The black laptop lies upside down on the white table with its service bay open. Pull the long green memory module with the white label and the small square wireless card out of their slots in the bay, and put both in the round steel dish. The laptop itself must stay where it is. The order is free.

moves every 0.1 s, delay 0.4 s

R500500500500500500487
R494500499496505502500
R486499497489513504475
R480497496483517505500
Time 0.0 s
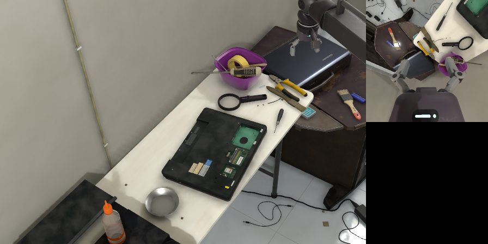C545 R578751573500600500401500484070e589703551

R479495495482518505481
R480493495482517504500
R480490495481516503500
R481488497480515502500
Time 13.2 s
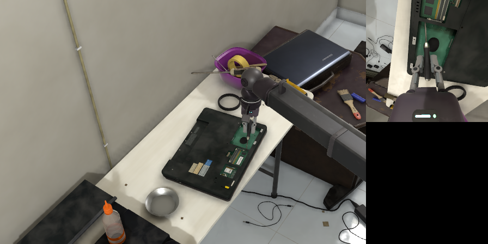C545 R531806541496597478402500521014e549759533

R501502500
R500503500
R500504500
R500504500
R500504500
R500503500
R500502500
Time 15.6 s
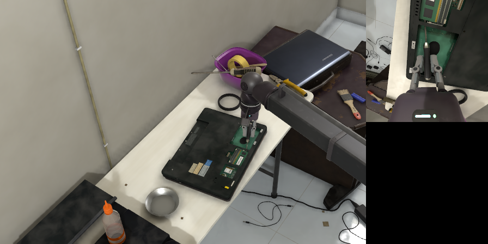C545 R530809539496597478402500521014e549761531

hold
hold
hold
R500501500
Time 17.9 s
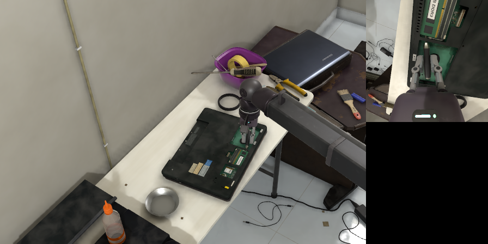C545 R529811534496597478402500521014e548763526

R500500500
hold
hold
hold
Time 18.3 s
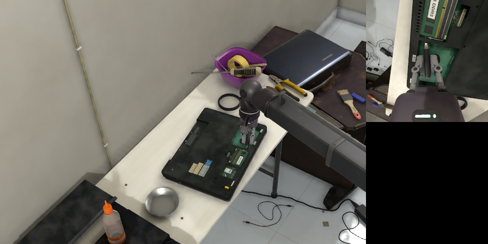C545 R529812534496597478402500521014e548764526

hold
R500499501498500501500
R500498501496500502500
R499498501497502501500
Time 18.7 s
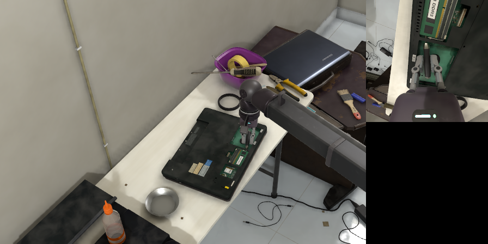C545 R529812534496597478402500521014e548764526

R498499501499504500500
R498500502499505500500
R499500502500506500500
R500500501500507500500
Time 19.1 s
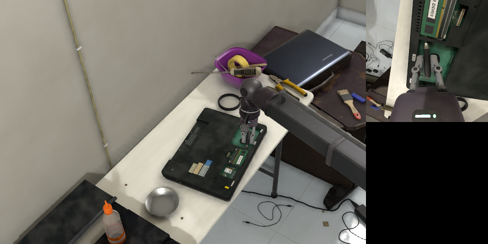C545 R529811534494597475402500521014e548764527

R500499501500508500500
R500499501500509500500
R500499500500509500500
R500500500500508500500
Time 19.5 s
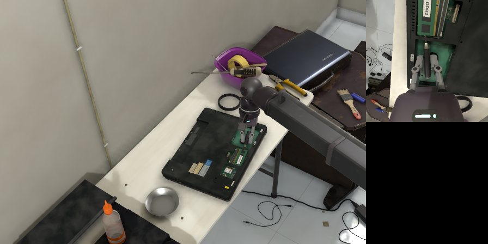C545 R528811535492596475404500529014e549764528

R500500501500507500500
R500500501500504500500
hold
hold
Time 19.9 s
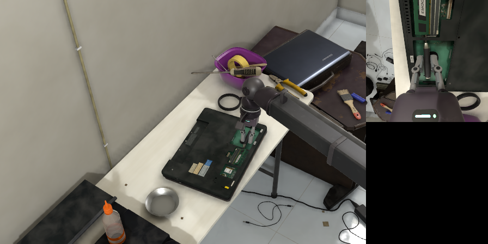C545 R528811535489596476409500542014e550764527

hold
R500500499500500500510
R500500499500500500507
R500500500
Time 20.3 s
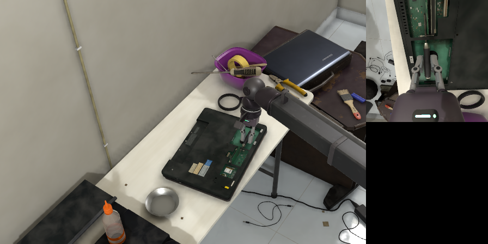C545 R528811535488596476411500546014e551764527

hold
hold
hold
R501497501495500503503
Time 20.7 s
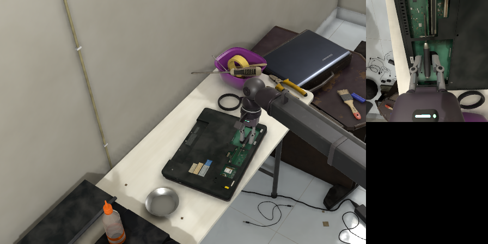C545 R528811535488596477411500546021e551764527

R501494501490500506500
R498492498488500506500
R494492492488500504500
R489494485491500501500
R484496479494500499500
R482498473497500498500
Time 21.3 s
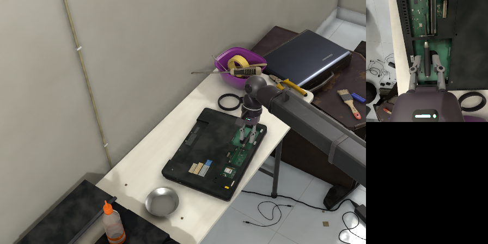C545 R529810535483593468411500546024e553764532

R483499472498500498494
R486500476
R489500482
R494500490
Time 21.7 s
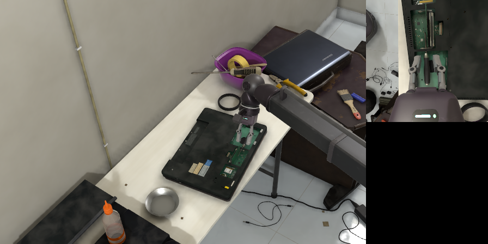C545 R524807529483589457411504545024e549764531

hold
hold
hold
R500499500500500500493
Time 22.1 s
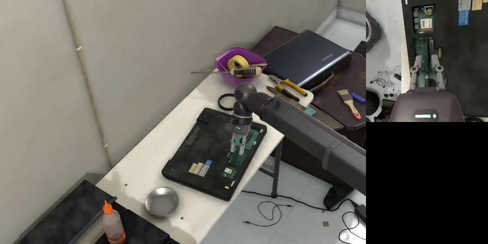C545 R518807518484588456411507545018e543764521

hold
hold
hold
R500500500500500500497
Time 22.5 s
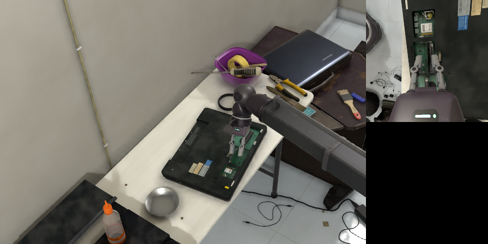C545 R518807518484588456411507545017e543764521

hold
hold
hold
R500500501500500500494
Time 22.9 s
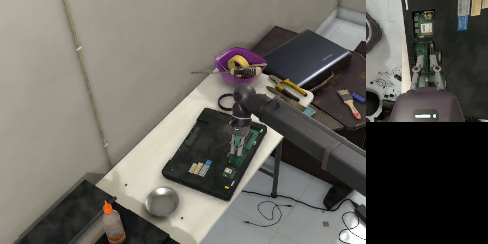C545 R518807518484588456411507545007e543764521

hold
hold
hold
hold
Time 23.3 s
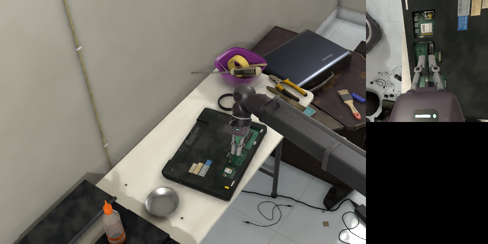C545 R518807518484588456411507545002e543764521

hold
R500498499
R500491499e500491499
R500483500e500483500
R500478501e500479500
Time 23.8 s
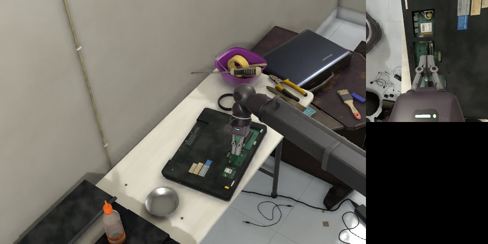C545 R518807518484588456411507545001e543764521

R500480500e500480500
R500487500e500487500
hold
hold
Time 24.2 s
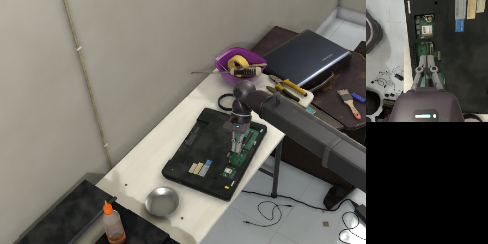C545 R518801518484588456411507545001e543758521

hold
hold
R477500488504499507500
R455500477508497515500
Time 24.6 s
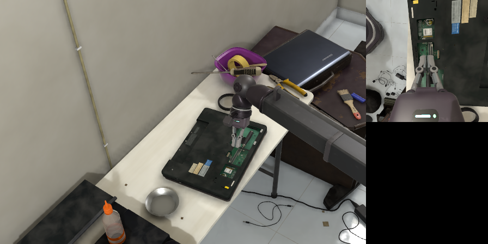C545 R518798518484588456411507545001e543755521

R445498470510497517500
R445496470510497518500
R447494469509497518500
R449491468509498518500
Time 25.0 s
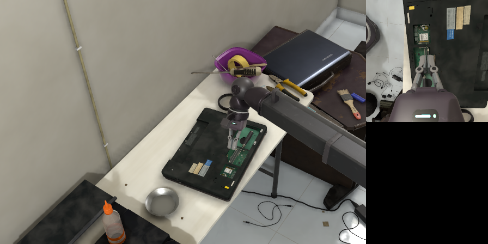C545 R512798514479588459410499544001e542755519

R451489467509499518500
R453487466509499518500
R455486466508499518500
R457484465508500518500
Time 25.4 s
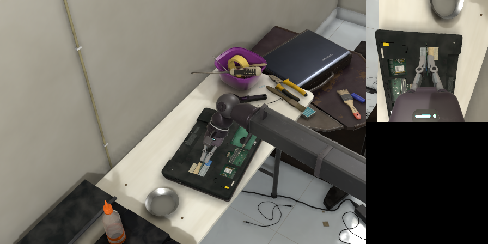C545 R487796499455584469413467537001e529755498

R459483464508500518500
R464483467507501516500
R477488479504501510500
hold
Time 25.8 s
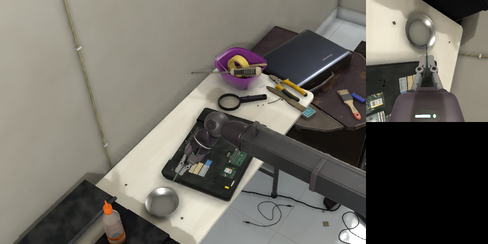C545 R469790483435573478425442531001e521755481

hold
R500500500
R500500500
R503500501
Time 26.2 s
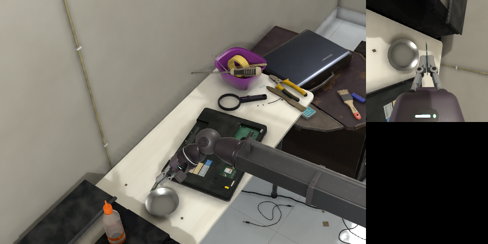C545 R459786474424563482435430528001e518755470

R506499502501499501500
R505499502
R502500501500500500500
hold
hold
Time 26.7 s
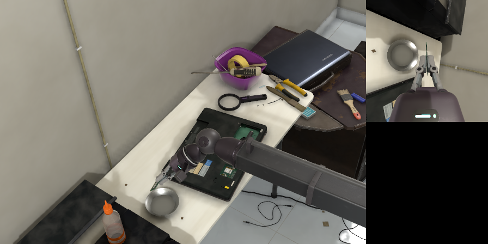C545 R459786474424563482435430528001e518755470

hold
R500504500e500504500
R500511500e500511500
R500519500e499518500
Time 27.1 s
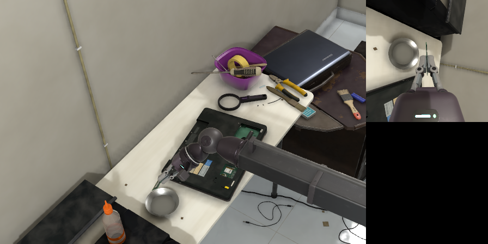C545 R461786474424563482435429527001e519755471

R500525500e498522500
R500529500e498523500
R500529500e497523500
R500527500e499522501
R500526501e499522501
